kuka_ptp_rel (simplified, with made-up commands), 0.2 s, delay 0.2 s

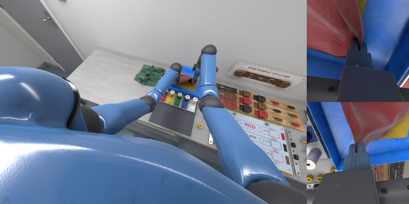R joints -13 52 53 0 -106 -77, 691 -78 958, 1 0 -100, 100 0 1, 2. L joints -15 36 63 -3 -87 -75, 672 70 847, 21 0 -98, -98 0 -21, 2. Torso joints 657. Base. Camera 89 23 1564, 44 17 -88, 36 -93 0

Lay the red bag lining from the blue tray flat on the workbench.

R: PTP_REL {A1 0.19, A2 -2.26, A3 5.65, A4 -0.71, A5 -0.83, A6 -0.42}
R: GRIP(0.0)
L: PTP_REL {A1 0.41, A2 0.80, A3 3.38, A4 -0.01, A5 -4.26, A6 -0.62}
L: GRIP(0.0)
